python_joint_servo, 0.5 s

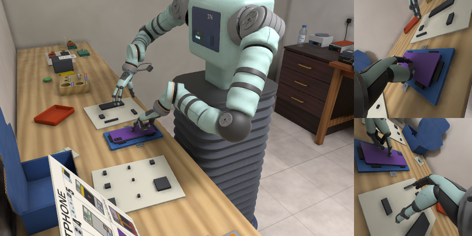R joints 17 62 -44 133 49 -71 60, 337 -190 76, 1 -1 -100, 88 48 0, 81, tips 13 -9 104, 17 87 105, 3 87 105. L joints 36 34 -74 120 31 -85 88, 323 22 21, 4 -3 -100, -88 48 -5, 0, tips 27 -66 80, 24 -97 100, 5 -34 54. Torso joints 345. Base. Camera 626 878 585, -39 -78 -49, -89 45 -1
right.servo_j([0.303, 1.082, -0.771, 2.330, 0.851, -1.243, 1.046])
right.gripper.move(0.081)
right.move_thumb(0.013, -0.009, 0.104)
right.move_index(0.017, 0.087, 0.105)
right.move_middle(0.003, 0.087, 0.105)
left.servo_j([0.622, 0.598, -1.285, 2.093, 0.540, -1.481, 1.529])
left.gripper.move(0.000)
left.move_thumb(0.027, -0.066, 0.080)
left.move_index(0.024, -0.097, 0.100)
left.move_middle(0.005, -0.034, 0.054)
torso.move(0.345)
base.move(0.000, 0.000, 0.000)

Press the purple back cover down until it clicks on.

right.servo_j([0.310, 1.083, -0.770, 2.323, 0.861, -1.238, 1.040])
left.servo_j([0.631, 0.577, -1.294, 2.036, 0.575, -1.473, 1.511])
left.move_index(0.024, -0.089, 0.103)
left.move_middle(0.005, -0.034, 0.053)
torso.move(0.344)
